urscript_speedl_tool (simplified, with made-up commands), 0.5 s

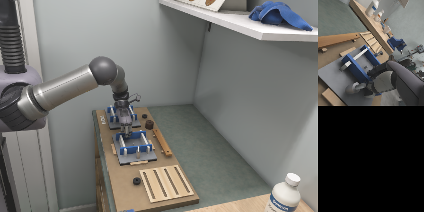R -82 611 918, 2 100 0, 32 -1 -95, 4, tips 13 31 104, 20 48 105, 5 48 105, -8 36 47. Base. Camera 679, 4 45 89, 100 -9 0

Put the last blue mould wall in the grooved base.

speedl(in_tool([0.000, 0.000, 0.005, 0.00, 0.00, 0.00]), a=5)
rq_move(221)
set_thumb([-0.002, -0.029, 0.007])
set_index([0.002, 0.021, 0.004])
set_middle([0.001, 0.019, 0.005])
set_ring([0.000, 0.000, 0.000])
set_base([0.000, 0.000, 0.000])
